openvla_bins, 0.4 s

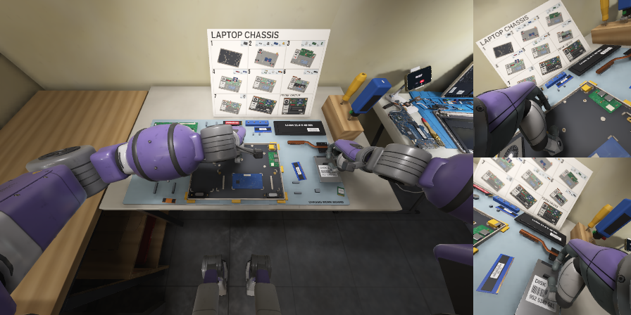R 315 18 541, -7 49 87, 10 -86 49, 6, tips 17 32 106, 18 62 108, 6 43 74, -10 40 66. L 14 -23 543, 11 49 86, -13 87 -48, 22, tips 16 -21 107, 17 -72 108, 6 -43 73, -10 -40 65. Base. Head 0 60. Camera 511, 0 -50 -87

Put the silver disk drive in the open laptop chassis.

128 128 128 128 128 128 17 128 128 128 128 128 128 128 128 128 128 128 128 68 120 124 130 135 157 59 128 128 128 128 128 128 128 128 128 128 128 128 128 128 128 128 128
